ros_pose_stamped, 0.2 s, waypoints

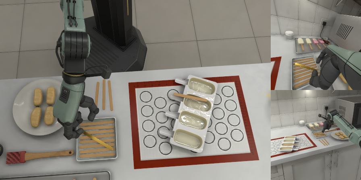R 507 529 54, 0 36 -93, 100 9 3, 16, tips 22 32 129, 23 81 131, 8 52 90, -13 48 80. Camera 568 782 865, -29 -25 -93, -66 75 0
pose: {position: {x: 0.5066, y: 0.5288, z: 0.0540}, orientation: {x: -0.660, y: -0.728, z: -0.137, w: 0.126}}
gripper: {position: 0.0160}
thumb: {thumb_x: 0.0219, thumb_y: 0.0317, thumb_z: 0.1292}
index: {index_x: 0.0228, index_y: 0.0813, index_z: 0.1308}
middle: {middle_x: 0.0081, middle_y: 0.0522, middle_z: 0.0896}
ring: {ring_x: -0.0134, ring_y: 0.0483, ring_z: 0.0795}

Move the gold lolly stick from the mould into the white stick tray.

pose: {position: {x: 0.4852, y: 0.5020, z: 0.0830}, orientation: {x: -0.660, y: -0.729, z: -0.135, w: 0.126}}
gripper: {position: 0.0268}
thumb: {thumb_x: 0.0219, thumb_y: 0.0237, thumb_z: 0.1296}
index: {index_x: 0.0218, index_y: 0.0880, index_z: 0.1308}
middle: {middle_x: 0.0081, middle_y: 0.0522, middle_z: 0.0897}
ring: {ring_x: -0.0134, ring_y: 0.0482, ring_z: 0.0795}
